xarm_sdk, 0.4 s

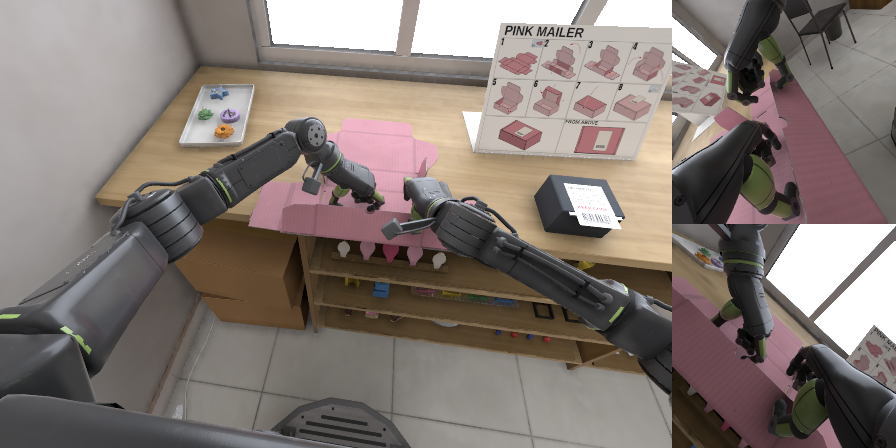R 537 -82 848, 31 8 -95, 92 24 32, 23, tips 17 20 105, 16 74 107, 6 44 74, -10 40 66, -22 39 60. L 562 32 804, 2 1 -100, -10 99 0, 33, tips 16 -13 111, 15 -80 111, 6 -44 74, -10 -40 66, -21 -39 59. Base. Head 8 53. Camera 91 11 1370, 60 8 -80, 14 -99 0
right.set_servo_cartesian([537.4, -82.3, 848.4, 161.4, 0.3, 104.6])
right.set_gripper_position(208)
right.move_thumb(16.9, 20.5, 105.4)
right.move_index(16.4, 74.3, 107.4)
right.move_middle(5.9, 43.6, 73.9)
right.move_ring(-9.8, 40.4, 66.3)
right.move_little(-21.5, 39.1, 59.6)
left.set_servo_cartesian([561.9, 32.3, 803.6, 179.7, 0.9, -174.0])
left.set_gripper_position(296)
left.move_thumb(15.5, -13.2, 110.7)
left.move_index(15.4, -79.9, 111.2)
left.move_middle(5.9, -43.6, 74.4)
left.move_ring(-10.1, -39.8, 65.8)
left.move_little(-21.4, -39.0, 59.2)
base.move(0.0, 0.0, 0.0)
head.move(8.1, 52.9)

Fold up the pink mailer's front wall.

right.set_servo_cartesian([495.1, -107.0, 854.8, 155.8, 0.1, 99.8])
right.set_gripper_position(216)
right.move_thumb(16.5, 19.5, 106.4)
right.move_middle(5.9, 43.6, 73.8)
right.move_little(-21.3, 38.5, 59.5)
left.set_servo_cartesian([558.7, 35.7, 783.9, 178.1, 0.3, -174.3])
left.set_gripper_position(376)
left.move_thumb(13.4, -10.6, 112.7)
left.move_index(14.2, -92.2, 115.2)
left.move_middle(6.1, -43.9, 73.9)
left.move_ring(-10.2, -39.9, 65.8)
left.move_little(-21.1, -38.9, 59.0)
base.move(-0.1, 0.0, 0.0)
head.move(8.2, 52.8)
